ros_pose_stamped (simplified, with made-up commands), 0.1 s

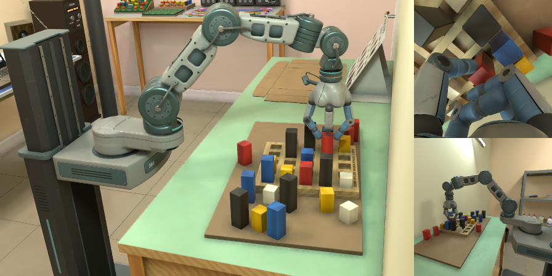R 661 135 959, 0 0 -100, 99 11 0, 28, tips 0 -25 157, -16 0 128, 0 22 157, 22 0 96. Base. Camera 803 -1114 1536, -34 84 -42, 94 35 -7
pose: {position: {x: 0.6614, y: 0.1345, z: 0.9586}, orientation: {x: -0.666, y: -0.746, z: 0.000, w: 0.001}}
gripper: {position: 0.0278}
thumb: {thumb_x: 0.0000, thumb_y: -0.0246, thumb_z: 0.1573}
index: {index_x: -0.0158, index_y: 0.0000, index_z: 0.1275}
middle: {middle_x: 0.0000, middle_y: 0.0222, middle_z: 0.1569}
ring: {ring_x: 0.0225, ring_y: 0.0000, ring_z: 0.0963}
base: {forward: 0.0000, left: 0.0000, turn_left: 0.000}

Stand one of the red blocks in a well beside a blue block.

pose: {position: {x: 0.6605, y: 0.1346, z: 0.9565}, orientation: {x: -0.662, y: -0.749, z: 0.000, w: 0.001}}
gripper: {position: 0.0133}
thumb: {thumb_x: 0.0000, thumb_y: -0.0203, thumb_z: 0.1558}
index: {index_x: -0.0190, index_y: 0.0000, index_z: 0.1249}
middle: {middle_x: 0.0000, middle_y: 0.0153, middle_z: 0.1543}
ring: {ring_x: 0.0234, ring_y: 0.0000, ring_z: 0.0986}
